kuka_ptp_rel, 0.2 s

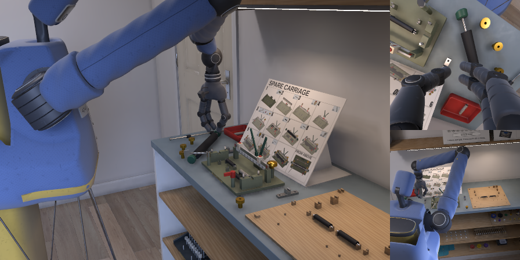R joints 120 13 -108 114 -67 21 62, 619 92 112, 1 1 -100, -63 78 0, 16, tips 0 -20 177, 15 19 178, -15 19 178. Torso joints 588. Base. Camera 323 -1454 597, 13 94 -30, 99 -15 -5

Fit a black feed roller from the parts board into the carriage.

PTP_REL {A1 1.21, A2 5.39, A3 -1.56, A4 4.67, A5 0.42, A6 -0.76, A7 -7.40}
GRIP(15.4)
